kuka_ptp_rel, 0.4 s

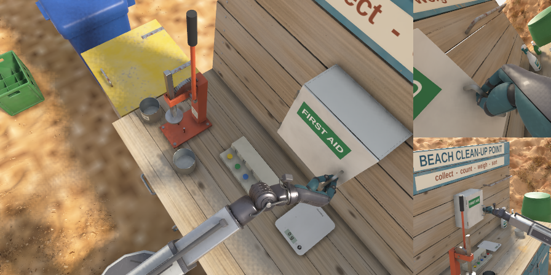R joints 46 108 168 -49 -35 131, 574 -652 1337, 81 -57 -14, -57 -82 1, 0, tips 15 49 119, 20 58 122, 3 51 122, -12 56 118, -28 60 108. Torso joints 647. Camera 242 -299 2191, 42 5 -91, 18 -98 2

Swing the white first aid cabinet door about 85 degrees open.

PTP_REL {A1 -1.03, A2 0.37, A3 -14.1, A4 -3.47, A5 -2.55, A6 2.79}
GRIP(0.3)
SET_little({little_x -1.0, little_y -1.3, little_z 0.0})
